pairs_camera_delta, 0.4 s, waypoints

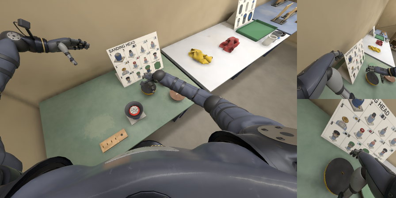R -1 -107 771, 0 49 87, -47 -77 43, 96, tips 15 -31 112, 21 125 112, 4 125 112, -13 125 109, -29 121 88. L -351 -240 532, 74 40 54, -11 87 -49, 96, tips 15 28 114, 21 -121 115, 4 -122 116, -12 -122 112, -28 -118 92. Base. Camera 690, 0 -49 -87

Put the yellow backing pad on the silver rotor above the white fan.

R: position x=+0 y=+2 z=+3 thumb thumb_x=+0 thumb_y=+0 thumb_z=-1 index index_x=+0 index_y=+0 index_z=+0 middle middle_x=+0 middle_y=-1 middle_z=+1 ring ring_x=+0 ring_y=+0 ring_z=+0 little little_x=+0 little_y=+0 little_z=+0 | L: position x=+0 y=+0 z=-1 rotation rx=+0.1 ry=+0.0 rz=+0.0 thumb thumb_x=+1 thumb_y=+0 thumb_z=+0 index index_x=+0 index_y=-1 index_z=-1 middle middle_x=+0 middle_y=+0 middle_z=+0 ring ring_x=+0 ring_y=+0 ring_z=+0 little little_x=+0 little_y=+0 little_z=+0 | base forward=+0 left=+0 turn_left=+0.0
